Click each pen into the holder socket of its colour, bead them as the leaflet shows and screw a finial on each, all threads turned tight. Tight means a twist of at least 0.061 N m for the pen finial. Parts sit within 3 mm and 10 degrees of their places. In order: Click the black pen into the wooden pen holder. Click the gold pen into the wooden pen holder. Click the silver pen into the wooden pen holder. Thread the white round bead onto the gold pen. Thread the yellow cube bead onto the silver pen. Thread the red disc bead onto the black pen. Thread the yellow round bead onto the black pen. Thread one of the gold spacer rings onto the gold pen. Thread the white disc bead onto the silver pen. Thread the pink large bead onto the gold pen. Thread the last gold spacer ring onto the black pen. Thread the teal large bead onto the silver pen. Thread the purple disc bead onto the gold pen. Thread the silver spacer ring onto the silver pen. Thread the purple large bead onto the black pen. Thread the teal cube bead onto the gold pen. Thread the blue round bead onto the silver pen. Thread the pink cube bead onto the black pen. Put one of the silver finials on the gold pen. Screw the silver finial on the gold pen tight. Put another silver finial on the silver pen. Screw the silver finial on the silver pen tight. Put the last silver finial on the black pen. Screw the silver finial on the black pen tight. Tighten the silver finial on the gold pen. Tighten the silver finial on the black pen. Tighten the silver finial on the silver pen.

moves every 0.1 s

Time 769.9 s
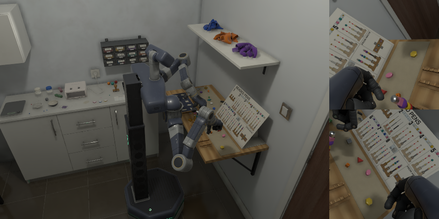C535 R573752549500600500569500573013t517527606i518566608m506543574r490540566l479539559e524756487 L561760610500600500406500533012t517472607i517434608m507456574r490460566l478461559e535696697

L489500531500483500500l501500501e490507515
L489501530500483500500e491509514
L491501528500484500500
L492501524501486500500
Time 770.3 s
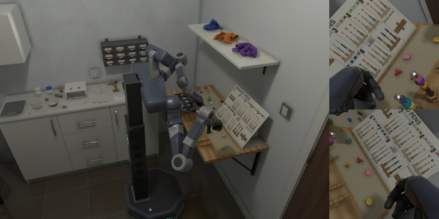C535 R573752549500600500569500573013t517527606i518566608m506543574r490540566l479539559e524756487 L557760623500600500400500509012t517472607i517434608m507456574r490460566l479461560e530698703

L493501519501490500500
L495500513500494500500
L497500506
hold
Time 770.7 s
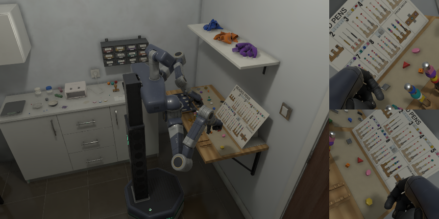C535 R573752549500600500569500573013t517527606i518566608m506543574r490540566l479539559e524756487 L556760627500600500400500501012t517472607i517434608m507456574r490460566l479461560e527698706

hold
hold
hold
L499502501
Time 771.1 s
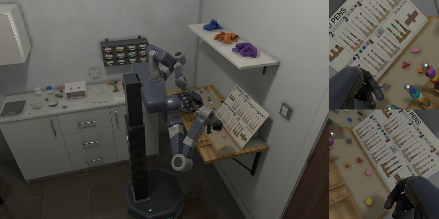C535 R573752549500600500569500573013t517527606i518566608m506543574r490540566l479539559e524756487 L556761627500600500400500501012t517472607i517434608m507456574r490460566l479461560e527698706

L499504501
L499507501
L499510501
L498511501e502503498
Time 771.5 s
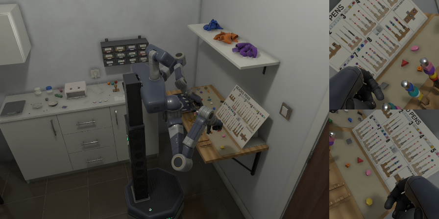C535 R573752549500600500569500573013t517527606i518566608m506543574r490540566l479539559e524756487 L556764628500600500400500501012t517472607i517434608m507456574r490460566l479461560e527699706

L498511500e503502498
L499508500
L499506500
hold
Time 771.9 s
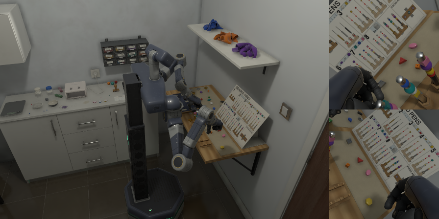C535 R573752549500600500569500573013t517527606i518566608m506543574r490540566l479539559e524756487 L556768628500600500400500501012t517472607i517434608m507456574r490460566l479461560e528701705

hold
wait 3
L500499501
hold
hold
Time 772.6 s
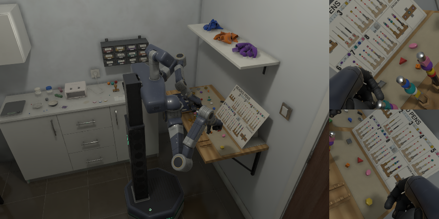C535 R573752549500600500569500573013t517527606i518566608m506543574r490540566l479539559e524756487 L556768628500600500400500501012t517472607i517434608m507456574r490460566l479461560e528701705

L499500500
hold
Lt500496500i500505500
L498500500t501495500i501506500
Lt500495500
L498500500i501506500
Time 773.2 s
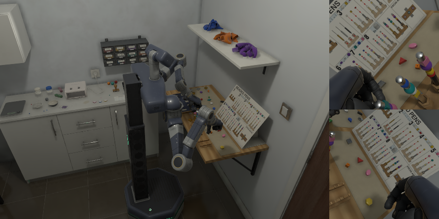C535 R573752549500600500569500573013t517527606i518566608m506543574r490540566l479539559e524756487 L556768627500600500400500501004t518467607i518440608m507456574r490460566l479461560e529701705

L498500500i501506500
Lt500502499i500501499
Lt500501499i500502498r500500499
Lt501498498i501504497m500500497r500500497l500500498
Lt501495498i501506497
Lm500500497r500500497l501500497
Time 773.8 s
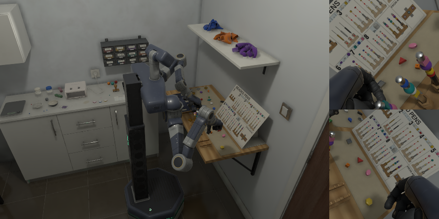C535 R573752549500600500569500573013t517527606i518566608m506543574r490540566l479539559e524756487 L556768627500600500400500501003t518467606i519442608m507456572r490460564l479461558e529701705

Lt500495498i501507497m500500497r500500497
Lm500500497r500500497l501499498
Li501508497m500500497r500500497l500500498
L498499500500497500500m500500497r500500497l500500498
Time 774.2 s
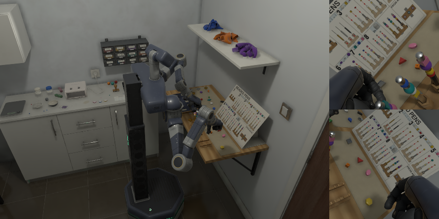C535 R573752549500600500569500573013t517527606i518566608m506543574r490540566l479539559e524756487 L556768627500600500400500501002t518466606i518442608m507456568r490460561l479460555e529701705

L498500500500482500500m500500497l500500498
L497500500501468500500m500500497r500499497l500499498e533499464
L497500500501476500500
Lm500499497l500499498
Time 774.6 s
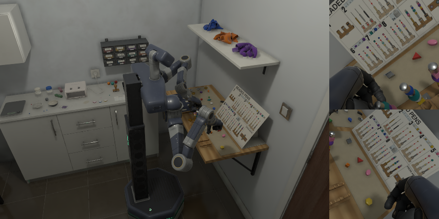C535 R573752549500600500569500573013t517527606i518566608m506543574r490540566l479539559e524756487 L556768627500600500405500470002t516466606i518442609m507456565r490460558l479459553e538701695

L497500501500498500500
Li502508495r499499499
hold
L498500501501502500500t503494497i502509494r499498499l500499499
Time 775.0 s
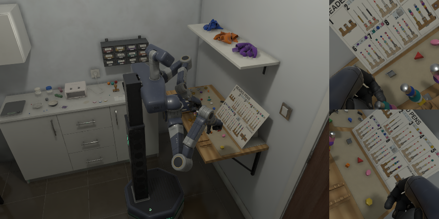C535 R573752549500600500569500573013t517527606i518566608m506543574r490540566l479539559e524756487 L556768627500600500405500469003t516466606i519442609m507455563r490459556l478459552e538701695

L498500501500513500500t503493496i502511493
L498500501500525500500e475499529
L498500501500531500500
L499499500500531500500
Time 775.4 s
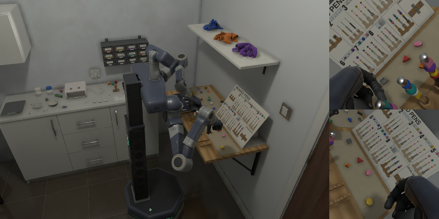C535 R573752549500600500569500573013t517527606i518566608m506543574r490540566l479539559e524756487 L556768628500600501400500499003t519466606i520442608m507455563r490457556l478458551e529701704

L499499499500520500500e478502521
hold
hold
hold
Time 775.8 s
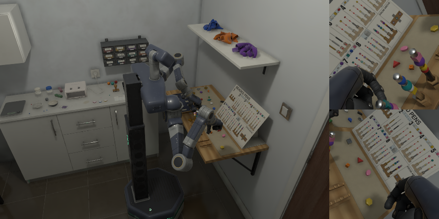C535 R573752549500600500569500573013t517527606i518566608m506543574r490540566l479539559e524756487 L556768628500600501401500516003t520466606i520442609m507455563r490457556l478458551e524701709

L498500499499508500500
L498500499499515500500
L498500499500511500500
L498500499
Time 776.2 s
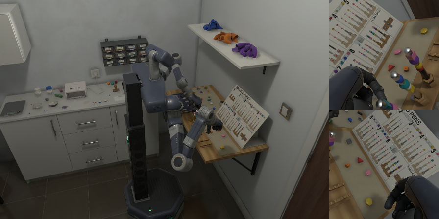C535 R573752549500600500569500573013t517527606i518566608m506543574r490540566l479539559e524756487 L556768628500600500404500529003t521466606i520442609m507455563r490457556l478458551e520702712

Lt497492496
hold
L498500499500504500500t497490495i501513492
L498500499500517500500t498489494i502515491e484500510
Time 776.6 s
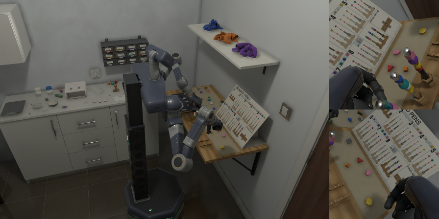C535 R573752549500600500569500573013t517527606i518566608m506543574r490540566l479539559e524756487 L556768628500600501405500531003t520467606i520442609m507455563r490457556l478458551e519703713

L498501499500530500500t498488494
L499500500499531500500
L499500501499518500500e487500506
hold
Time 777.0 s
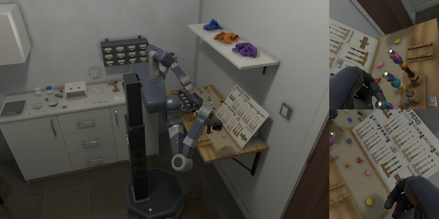C535 R573752549500600500569500573013t517527606i518566608m506543574r490540566l479539559e524756487 L556768627500600500422500563003t521467606i518442609m507455563r490457556l478458551e511703718

hold
L498500500
L498500500500505500500
L498500500500518500500
